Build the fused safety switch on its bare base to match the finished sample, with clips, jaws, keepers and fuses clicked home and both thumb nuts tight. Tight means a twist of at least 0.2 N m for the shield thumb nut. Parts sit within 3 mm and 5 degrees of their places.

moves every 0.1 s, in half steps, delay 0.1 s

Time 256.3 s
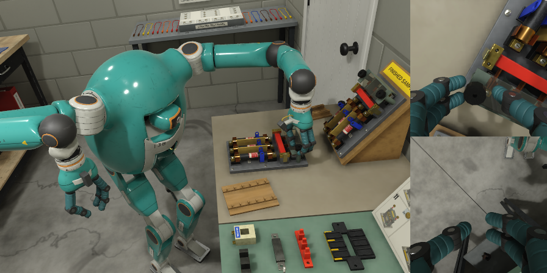C536 R414651392501600500562500578016t500483645i512516646m488516647e341602410 L556674465500600500444501583031t500525645i512477647m488476647e552627539

L501500497500378500500
L501500497500380500500
L501500497500380500500
L501500497500380500500e499496498
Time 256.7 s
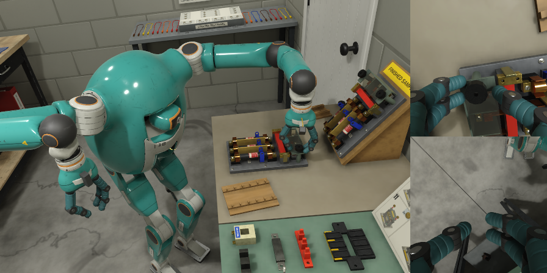C536 R414651392500600500562500578016t500483645i512516646m488516647e341602410 L556674464500600500402500519031t500525645i512477647m488476647e552627538

L502500499500378500500
L502500499500380500500t500496500i500505500m500505500
L502502499500380500500
L502500499500396500500t500496500i500505500m500505500e500494500
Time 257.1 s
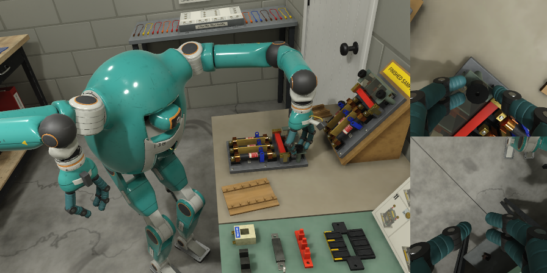C536 R414651392501600500562500578016t500483645i512516646m488516647e341602410 L557674464500600500431500428030t500524645i512477647m488477647e552627538

L501500502500438500500t500496500i500505500m500505500
L499500503500492500500t500496500i500505500m500505500
L498500501500554500500t500496500i500501500m500505500
L498500501500600500500t500501500m500505500
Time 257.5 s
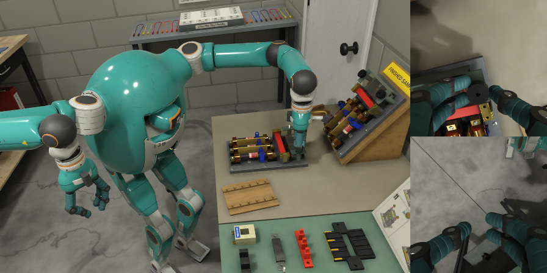C536 R414651392500600500562500578016t500483645i512516646m488516647e341602410 L557674464500600499470499405020t500520645i512483647m488483647e552626538

L498500501500618500500t500497499i500504499m500502499
L498500501500620500500t500491497i500509497m500506497
L498500501500622500500t500488496i500511497m500507497e501496502
L498500501500622500500
